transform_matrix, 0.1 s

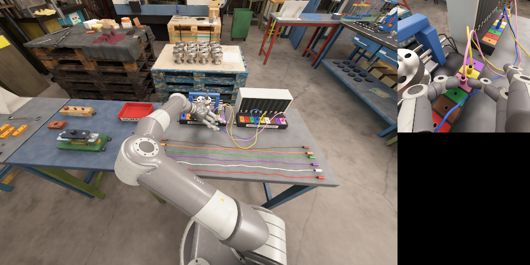R 660 166 66, 44 -65 -62, -83 -56 -1, 15, tips 0 -21 159, 30 96 176, 0 17 161, -30 97 176. Base. Camera 16 167 677, 63 9 -77, 14 -99 0
matrix: 0.341 -0.832 0.439 0.660 -0.519 -0.555 -0.650 0.166 0.784 -0.006 -0.621 0.066; gripper: 0.015; thumb: 0.000 -0.021 0.159; index: 0.030 0.096 0.176; middle: 0.000 0.017 0.161; ring: -0.030 0.097 0.176
base: 0.000 0.000 0.000

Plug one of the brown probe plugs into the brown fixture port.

matrix: 0.340 -0.832 0.439 0.654 -0.519 -0.555 -0.650 0.175 0.784 -0.007 -0.621 0.079; gripper: 0.018; thumb: 0.000 -0.021 0.158; index: 0.030 0.115 0.165; middle: 0.000 0.019 0.160; ring: -0.030 0.116 0.165
base: 0.000 0.000 -0.001
